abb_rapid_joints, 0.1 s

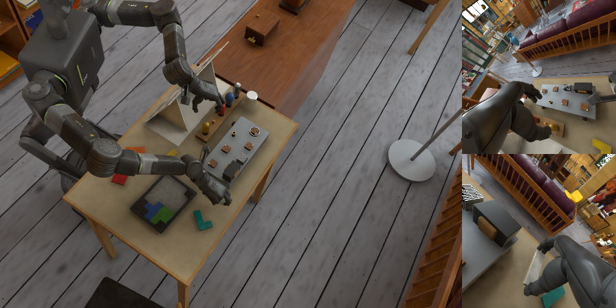R joints 96 33 -124 67 -110 39 -117, 657 -283 52, 1 0 -100, 98 -18 1, 79, tips 15 -1 126, 23 92 126, 6 92 125, -10 41 57, -22 41 52. L joints 109 -3 -89 65 69 -96 86, 553 -70 312, 0 0 -100, -94 -35 0, 61, tips 15 -9 124, 24 -85 125, 6 -85 126, -10 -41 66, -21 -39 59. Torso joints 325. Base. Camera 708 -929 1495, -2 51 -86, 97 22 10
T_ROB_R: MoveAbsJ [96.0,33.3,-123.9,66.9,-110.1,38.6,-116.9], vmax, fine, tool0;
T_ROB_R: g_MoveTo 78.7;
T_ROB_R: Set_thumb [15.1,-1.4,125.6];
T_ROB_R: Set_index [23.2,92.4,125.7];
T_ROB_R: Set_middle [6.5,92.3,125.5];
T_ROB_R: Set_ring [-9.9,41.4,56.9];
T_ROB_R: Set_little [-21.9,41.1,51.6];
T_ROB_L: MoveAbsJ [108.7,-3.3,-88.9,65.4,68.7,-95.9,86.1], vmax, fine, tool0;
T_ROB_L: g_MoveTo 61.0;
T_ROB_L: Set_thumb [14.9,-8.6,124.2];
T_ROB_L: Set_index [23.9,-84.7,125.4];
T_ROB_L: Set_middle [6.5,-84.6,125.6];
T_ROB_L: Set_ring [-10.0,-40.5,65.8];
T_ROB_L: Set_little [-21.5,-38.7,59.4];
Set_torso [325.2];
Set_base [0.0,0.0,0.0];

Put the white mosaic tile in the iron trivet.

T_ROB_R: MoveAbsJ [99.1,33.3,-124.6,74.9,-117.4,56.1,-88.9], vmax, fine, tool0;
T_ROB_R: g_MoveTo 64.0;
T_ROB_R: Set_thumb [14.9,9.2,126.5];
T_ROB_R: Set_index [22.8,87.7,126.1];
T_ROB_R: Set_middle [6.5,87.0,125.3];
T_ROB_R: Set_ring [-10.0,41.5,56.8];
T_ROB_R: Set_little [-21.5,41.2,51.4];
T_ROB_L: MoveAbsJ [108.9,-3.3,-88.8,65.3,68.7,-96.0,86.0], vmax, fine, tool0;
T_ROB_L: g_MoveTo 61.4;
T_ROB_L: Set_thumb [14.8,-8.9,124.2];
T_ROB_L: Set_index [23.9,-84.9,125.4];
T_ROB_L: Set_middle [6.5,-84.8,125.6];
T_ROB_L: Set_ring [-10.0,-40.5,65.9];
T_ROB_L: Set_little [-21.2,-38.8,59.4];
Set_torso [323.7];
